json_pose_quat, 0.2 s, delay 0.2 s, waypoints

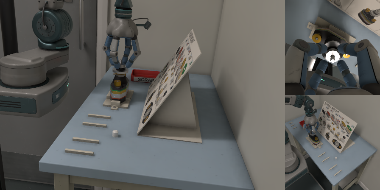R 363 131 145, 0 0 -100, -31 -95 0, 39, tips 0 -29 157, 29 0 157, 0 29 158, -29 0 158. Base. Camera 476 -888 430, -2 93 -37, 100 5 7
{"arm": {"position": [0.363, 0.131, 0.145], "rotation": [0.001, 0.988, -0.157, -0.001], "gripper": 0.039, "thumb": [0.000, -0.029, 0.157], "index": [0.029, 0.000, 0.157], "middle": [0.000, 0.029, 0.158], "ring": [-0.029, 0.000, 0.158]}, "base": [0.000, 0.000, 0.000]}

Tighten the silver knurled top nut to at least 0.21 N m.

{"arm": {"position": [0.364, 0.130, 0.145], "rotation": [0.001, 0.995, -0.101, -0.001], "gripper": 0.040, "middle": [0.000, 0.030, 0.157], "ring": [-0.030, 0.000, 0.157]}, "base": [0.000, 0.000, -0.001]}
